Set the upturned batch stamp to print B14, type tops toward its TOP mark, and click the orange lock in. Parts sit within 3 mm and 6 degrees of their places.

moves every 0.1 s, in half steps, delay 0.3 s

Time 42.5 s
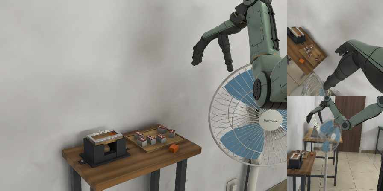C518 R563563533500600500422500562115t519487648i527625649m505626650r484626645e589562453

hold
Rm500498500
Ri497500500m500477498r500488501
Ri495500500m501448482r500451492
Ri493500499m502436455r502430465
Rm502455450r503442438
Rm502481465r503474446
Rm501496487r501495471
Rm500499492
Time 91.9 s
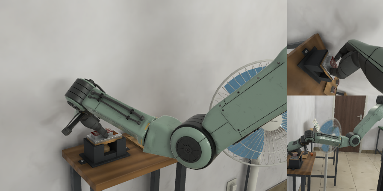C518 R466617498548579538441497581014t518532648i520578650m508554576r486552568e532578407

Rt500499500i500501500
hold
Rt501495500i499506500m500500501r500500501
R500498500t502492500i499510499m500499506r500498506
R500490500t502492500i499510499m500499505r500497508
R503480501t501497501i500503500m500498509r500498508
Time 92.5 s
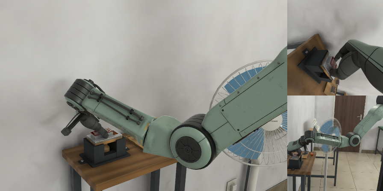C518 R466617498548579538441497581018t518529648i520580650m508554576r486551568e531578407

R516466504495506506500t500502500i500499500m500500507r500500506
R536456508490516514500i500497500m500500507
R565458513483530526500t500503500i500498500m500500503
R594466519481542539500m500500502r500500501
R608476519481548548500
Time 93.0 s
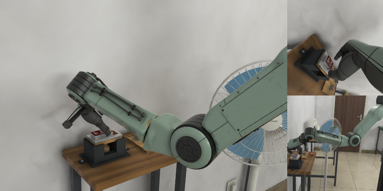C518 R468612498546582535444497583027t520524649i519588650m508552586r486548578e532578408

R612486518484550549500
R610510516488550550500
R607532513494550548500
R606546511498548549500
R605550509505546549500
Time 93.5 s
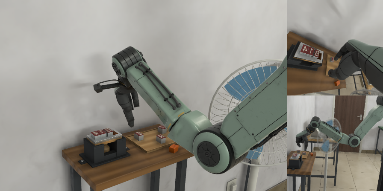C518 R493605502517598507482496598025t520526649i519587650m508552589r486548579e545584412

R605552507508546548500
R602554506512546546500
R598554505517546543500
R593552503521544540500
R571540501518534530500
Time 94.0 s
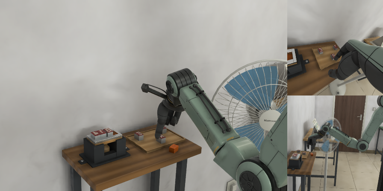C518 R520618505472595511528497596025t520526649i519587650m508552589r486548579e569596401

R544526501514522519500
R520512502507512508500
R504504501
R500500500
hold
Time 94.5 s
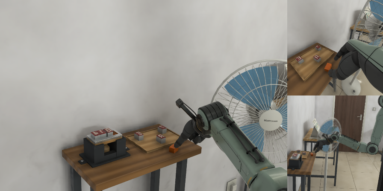C518 R538628507453581535557497582025t520526649i519587650m508552589r486548579e582602382

R498500501
R490504507501500497500
R481512514
R476522518
R474530518
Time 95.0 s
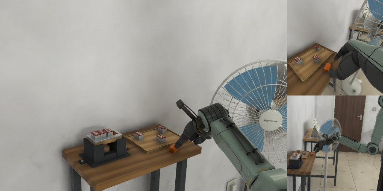C518 R538628507453581536558497581025t520526649i519587650m508552589r486548579e583602382

R481526514
R491518505
R498508501
hold
hold
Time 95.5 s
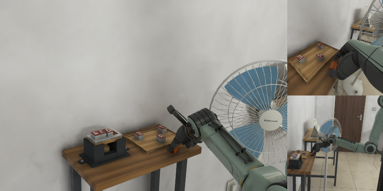C518 R533634512454581536558497581025t520526649i519587650m508552589r486548579e580601386

R502504499t500503500i500497500
Rt500505500i501495500
hold
R500500500t500504500i501495500
Rt500504500i500495500
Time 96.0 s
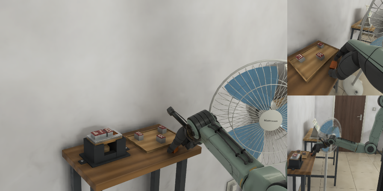C518 R533636512454581536558496581022t520527649i520586650m508552589r486548579e580601386

Rt500504500
Rt500501500i500499500
Rt500506498i500494498m500500499r500500499
R497492499500498500500t501511497i502488497m500500496r500500496
R489480499500492500500t501515496i502485496
R466468500500476500500m500500496r500500496
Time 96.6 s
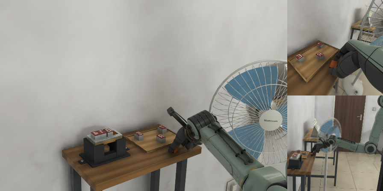C518 R533636512454581536558496581015t520532649i520581650m508552589r486548579e580601386

R441460499500458500500t501515496m500500496r500500497
R422460499500446500500m500500496r500500497
R412462500500440500500m500500496r500501497
R406462500500434500500
R401460499498430501500m500500496r500501497
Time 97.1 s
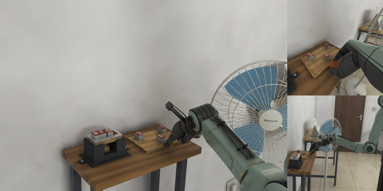C518 R525629511448581528543496590013t520533648i521579650m508552584r486548574e579601388

R398458500499430503500
R398458500501430502500m500501497r500501497
R403464499501434502500
R411472498499442503500
R439486498498460501500m500501499r500501499
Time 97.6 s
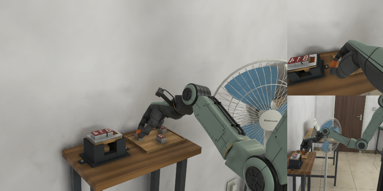C518 R499619509443582493483497598013t520533648i520579650m508552578r486550570e573595406

R468500499500478500500
R489506499
hold
hold
hold
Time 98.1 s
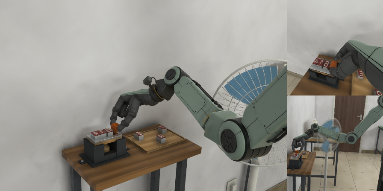C518 R480614507451581468442497581014t520534648i520579650m508554576r486551567e563583425

R497504499
R496506495498502501500
R494504494
R492502494
R492500496
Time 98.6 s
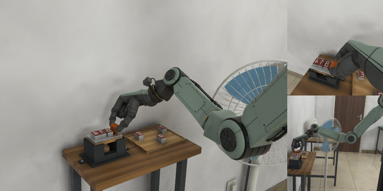C518 R479614507451581468441496581014t520534648i520579650m508554575r486551567e563583425

R494502495
R497506497
R500508500
R500506500
R500504500
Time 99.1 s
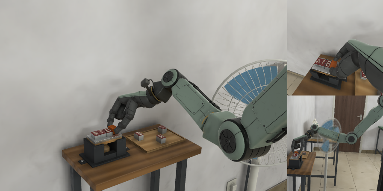C518 R478615506451581468442497581014t520534648i520579650m508554575r486551567e562584424

hold
R500502500
hold
hold
Rt500508498i501491498
R497502499t500501500i500498500
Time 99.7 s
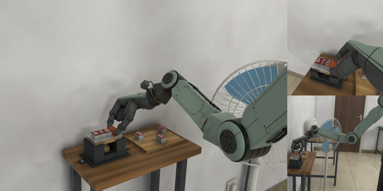C518 R478616506451581468442497581014t520534648i520579650m508554575r486551567e563584424

Rt500499500i500501500
hold
R499502498t500499500
Rt500498500i500500499
Rt500495500i500503500
R499500498t499494500
R500490500t499494500
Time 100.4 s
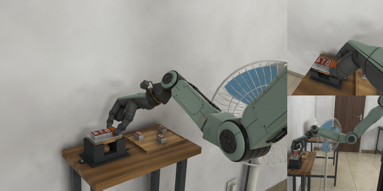C518 R478617506451581468442497581016t520533648i520582650m508554575r486551567e562584424

R503480501
R506480498m500499505r500498504
R510488491t500500501m500499507r500497507
R513496481i500501500m500500507r500498509
R518498476m500500507r500499507
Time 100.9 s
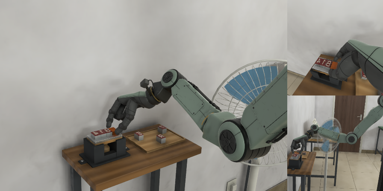C518 R478615505451581468442497581024t520526648i520584650m508554575r486551567e563584424

R516506478m500499506r500500505
R510510486m500499505
R505516494m500500503
R501524497500500500500i499499500r500500501
R501530497
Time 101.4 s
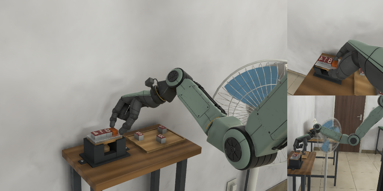C518 R482613501451581468442497582023t520526649i520586650m508553586r486548578e565587420

R501536496
Ri498499500
R501534496i497499500
hold
Ri496498500
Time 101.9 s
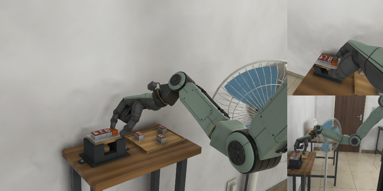C518 R482614501448580470442493581024t520526649i521586650m508553589r486548580e566588418

R501534496
R501540496i496498500
R501546496
Ri496499500
hold
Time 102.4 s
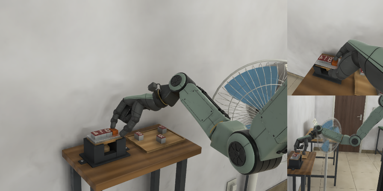C518 R482614501448580471442492581023t520526649i521585650m508553589r486548580e566588418

Ri495499500
hold
R501540496t500499500i495501500
R499516498t500495500i495506500
R500488500t500492500i494510500
R503466503t500492500i495512500
R511448503i498508499
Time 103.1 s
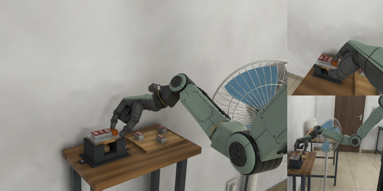C518 R482615501447580471442491581023t520526649i520585650m508553589r486548580e566588418

R531440499i501501499
R546436500
R553438502t500499500i501498500
R551442503
R540454502
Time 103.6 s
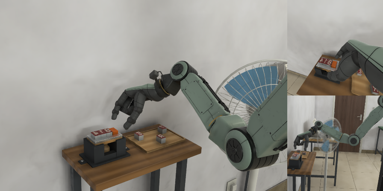C518 R485605501450581469442496582038t520517649i518598650m508553589r486548580e566587420

R527470500
R512486498
hold
hold
hold
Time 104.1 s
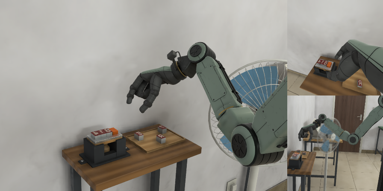C518 R497591501450581469442496582038t520517649i519596650m508553589r486548580e570586423

hold
hold
hold
hold
hold
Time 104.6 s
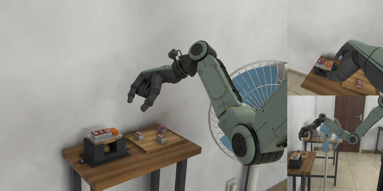C518 R497591501450581468442496582038t520517649i519596650m508553589r486548580e570586424

hold
hold
hold
hold
hold
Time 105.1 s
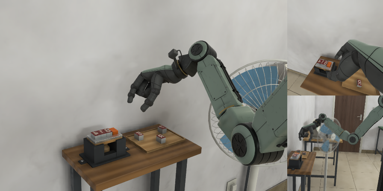C518 R497591501450581468442496581038t520517649i519596650m508553589r486548580e570586424

done
